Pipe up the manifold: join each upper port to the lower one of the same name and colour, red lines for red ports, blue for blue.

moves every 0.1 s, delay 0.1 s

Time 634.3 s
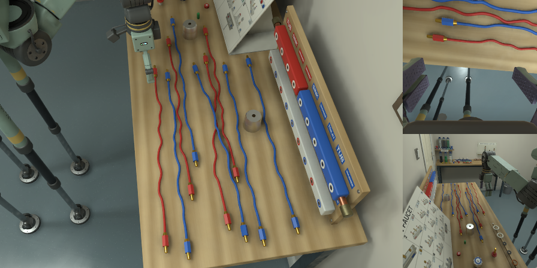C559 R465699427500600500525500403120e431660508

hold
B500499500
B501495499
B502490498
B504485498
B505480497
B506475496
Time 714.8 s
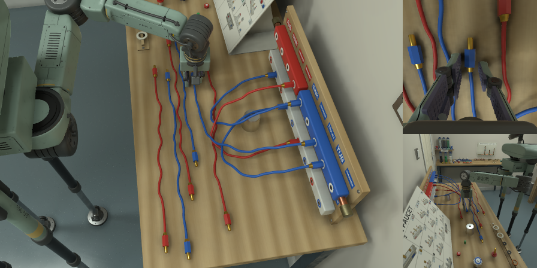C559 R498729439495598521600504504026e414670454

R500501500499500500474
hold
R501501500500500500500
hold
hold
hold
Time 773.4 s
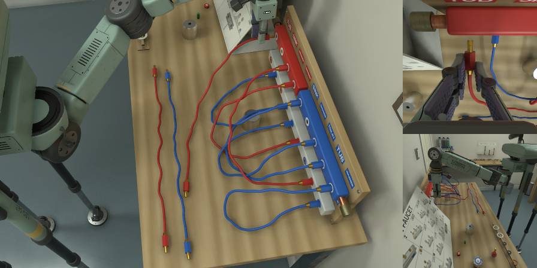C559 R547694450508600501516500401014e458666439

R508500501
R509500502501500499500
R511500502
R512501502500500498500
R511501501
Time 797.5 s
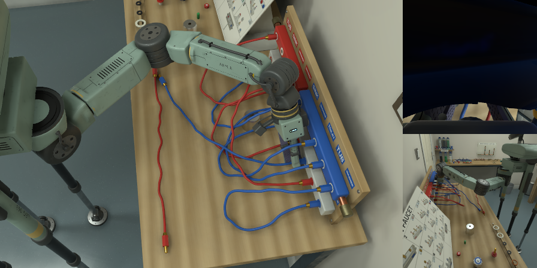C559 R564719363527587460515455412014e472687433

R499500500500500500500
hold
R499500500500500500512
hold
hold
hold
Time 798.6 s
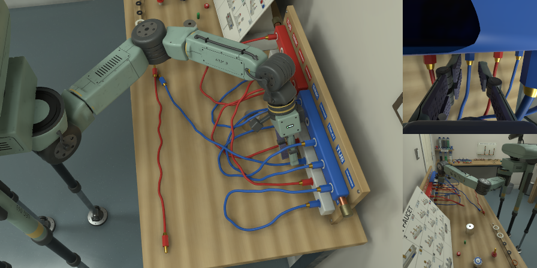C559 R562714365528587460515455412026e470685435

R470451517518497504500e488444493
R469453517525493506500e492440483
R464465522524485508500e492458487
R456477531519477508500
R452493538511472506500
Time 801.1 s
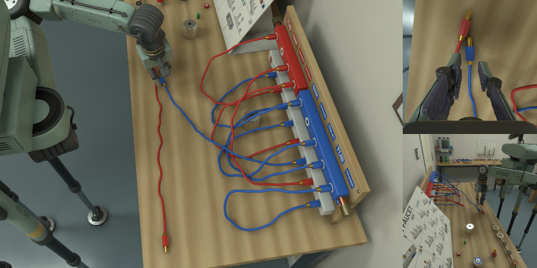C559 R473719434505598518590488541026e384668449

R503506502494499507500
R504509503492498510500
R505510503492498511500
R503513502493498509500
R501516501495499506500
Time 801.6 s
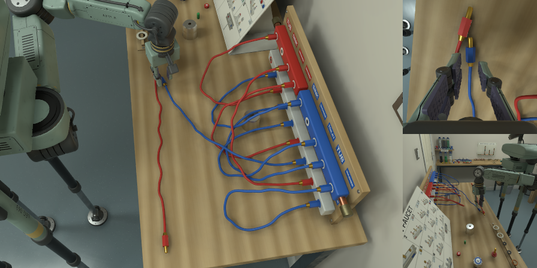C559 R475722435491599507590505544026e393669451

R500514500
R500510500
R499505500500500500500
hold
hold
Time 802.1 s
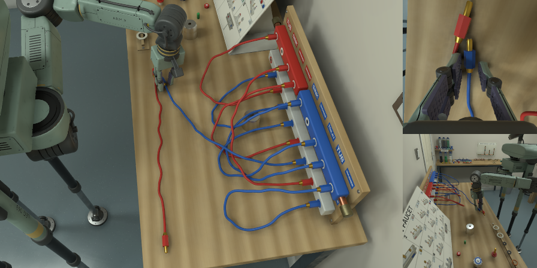C559 R475729436486599502589512544026e396672453

hold
hold
R500500500500500500474
hold
hold
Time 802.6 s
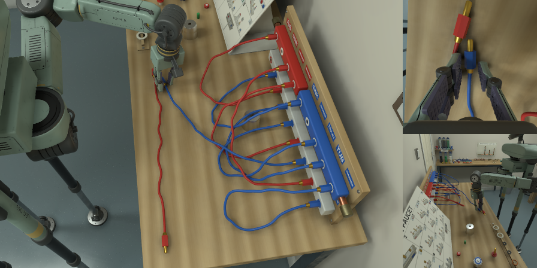C559 R475729436486599502589512544025e395672453

hold
hold
hold
hold
hold
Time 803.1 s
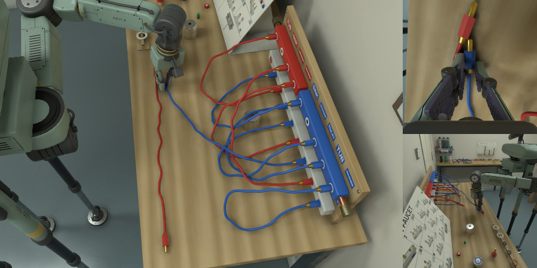C559 R475729436486599502589512544015e396672453

R503495499500500499500
R507484498
R514470495501506498500e511484497
R522457490502516496500e517480496
R529451485502524495500e524482497
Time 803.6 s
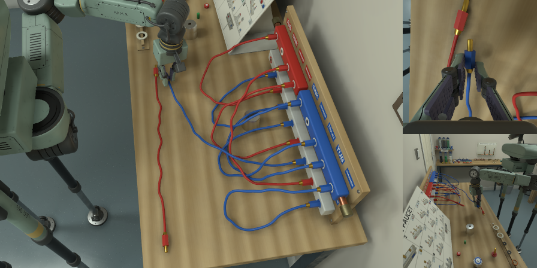C559 R480719434489599504592509538014e398668452

R533452480501528495500e531486497
R537458476501531495500e537489497
R539469472500532496500e541493496
R541477468499532498500e546494494
R541484466500532499500
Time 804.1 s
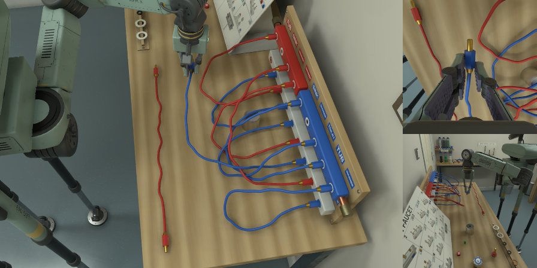C559 R499697422500600508599501484014e416661450

R542488464500532499500
R541492465500531499500
R542493464499532499500e547501484
R542493464499532499500e545500480
R543492463500532499500e546501476
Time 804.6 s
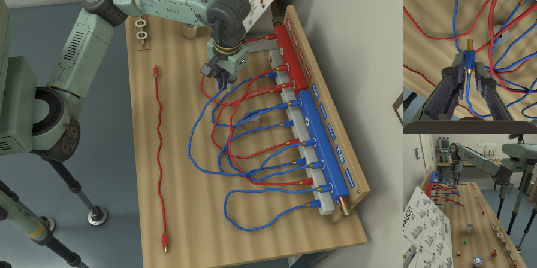C559 R522691402505600506571501430014e444660444

R546491460500532499500e548501470
R548494459500531499500e547501466
R549497459500529499500e545503462
R545503465500522498500e539505464
R537511476500512499500e528507472
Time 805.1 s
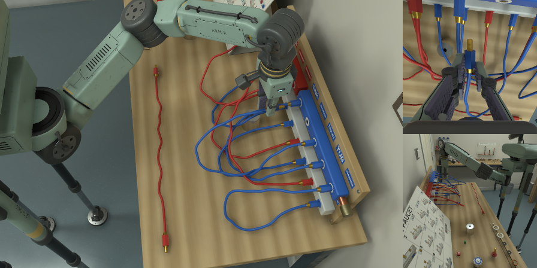C559 R548687381507600502522500402014e470660426

R524514488500504499500e516506484
R513512496
R506508500
hold
hold
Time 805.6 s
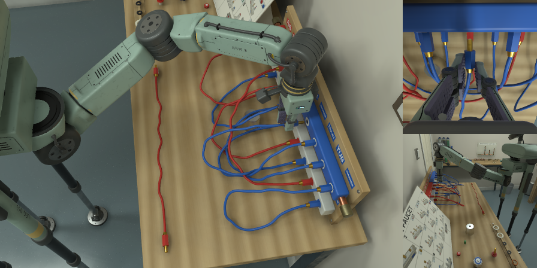C559 R557693376508600501515500401014e479663418

R500500500
hold
R502500500
R504499501500499501500
R506499501
R507499500
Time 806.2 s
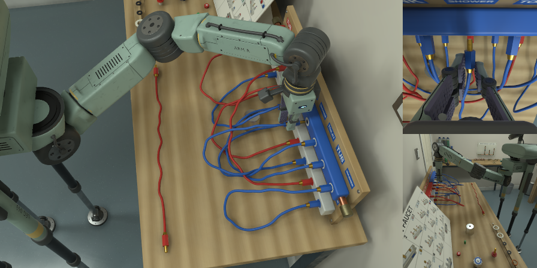C559 R558693376507600501516500401014e480663417

R507500501
R506500501
R505500501
hold
hold
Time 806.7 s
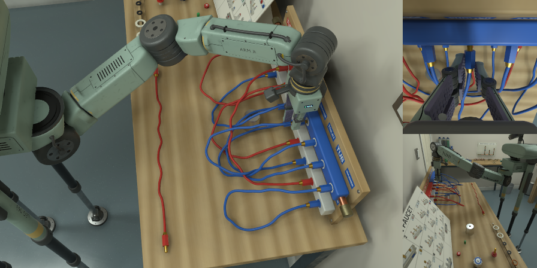C559 R561693376507600501516500401014e482664414

hold
R507501501500500498500
R512501502500500497500
R512501502
R510501502
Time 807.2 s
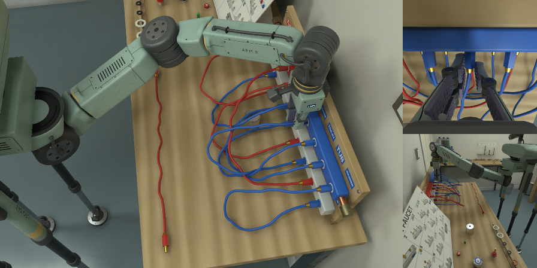C559 R563693377508600501516500401014e482664413

R509501501
R508501501
R503500501500500498500
R499500500499500499500
R498500500
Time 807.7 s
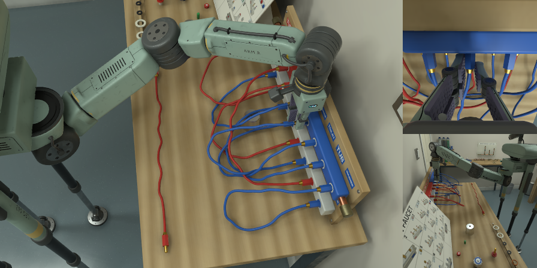C559 R564693377507600502516500401014e483664412

R498500500500500500500
hold
hold
R500500500500500500500
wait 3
R499500500500500500512
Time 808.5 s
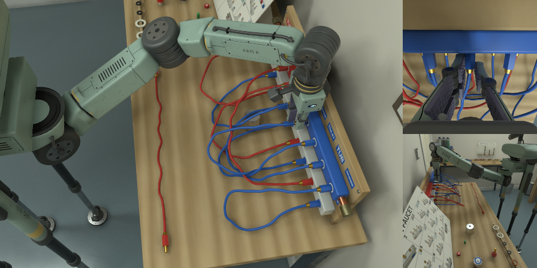C559 R563693377508600501516500401014e483664413

hold
hold
hold
hold
hold
R497496499
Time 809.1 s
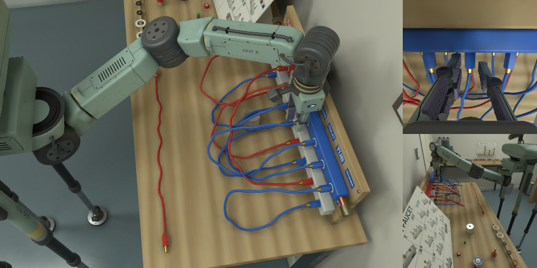C559 R563693377508600501516500401026e482664413

R489488498500500501500
R477484499500498501500
R462486503500493500500
R452493511500487499500e466493537
R446500525500482498500
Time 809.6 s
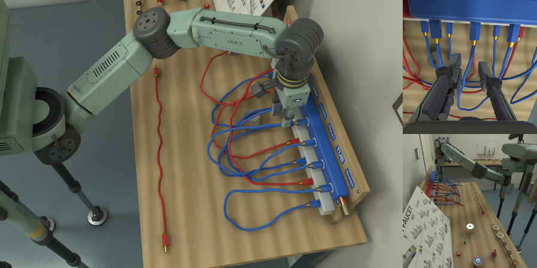C559 R551687377508600502523500403026e478662418

R448507536500479499500
R449512542500477500500
R450513544501475499500e446503537
R450513545501473499500e443501531
R451513545501473500500
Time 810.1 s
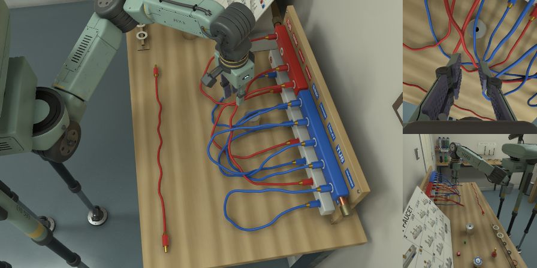C559 R523692397511599507561499420026e451662441

R451513545502472500500
R451513545502472500500
R451513544502473500500e435494508
R451514544502473500500e430487501
R452515543502474500500e437496498
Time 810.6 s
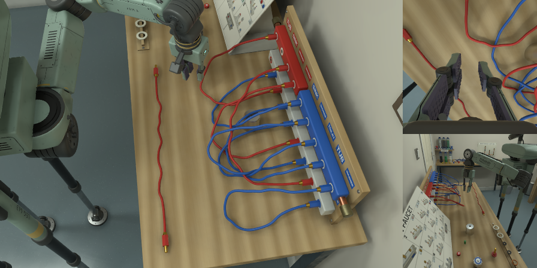C559 R496699421507599515592500461026e418664451

R453521542502476501500
R456528538502478502500
R462531531502480502500
R471531522502485503500
R481526514502490503500e484506498
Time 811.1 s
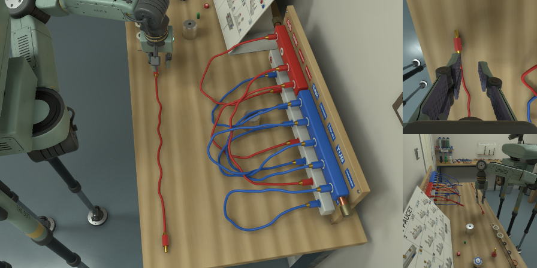C559 R472713441498598520600502502026e388668450

R490517508501495502500e491504499
R495509504500498501500e495502499
R498504501
hold
hold
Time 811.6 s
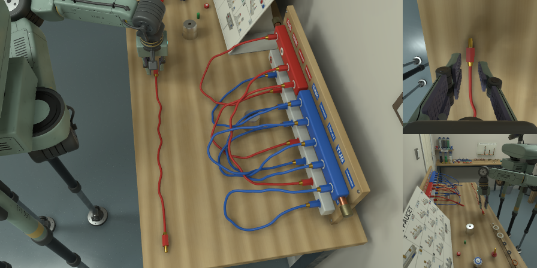C559 R468719444494598520600504509026e383671449

R500507500
R500515500
R500518500
R500518499
R500514499
